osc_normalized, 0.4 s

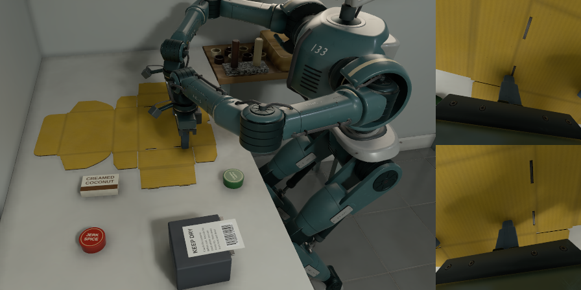R 469 -146 15, 1 0 -100, 0 -100 0, 0. L 466 30 15, 1 -1 -100, -1 -100 1, 0. Base. Camera 585 905 718, -19 -76 -62, -98 22 3

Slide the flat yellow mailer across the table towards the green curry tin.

[-0.037, 0.089, 0.004, 0.000, 0.000, 0.000, 1.00, -0.072, 0.088, 0.004, 0.000, 0.000, 0.000, 0.99, 0.000, 0.000, 0.000]
